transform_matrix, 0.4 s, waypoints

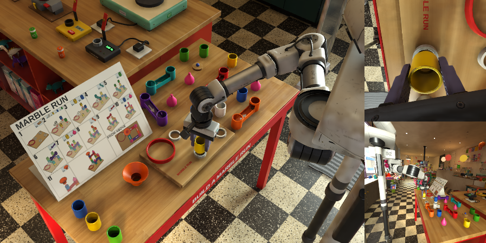R 581 -104 71, 0 0 -100, 100 0 0, 41. Base. Camera 239 679 1145, 31 -59 -74, -89 -46 0
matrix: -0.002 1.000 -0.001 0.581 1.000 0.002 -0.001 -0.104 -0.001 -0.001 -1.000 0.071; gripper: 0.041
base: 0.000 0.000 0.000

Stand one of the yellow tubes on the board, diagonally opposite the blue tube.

matrix: -0.002 1.000 0.001 0.581 1.000 0.002 -0.001 -0.104 -0.001 0.001 -1.000 0.059; gripper: 0.031
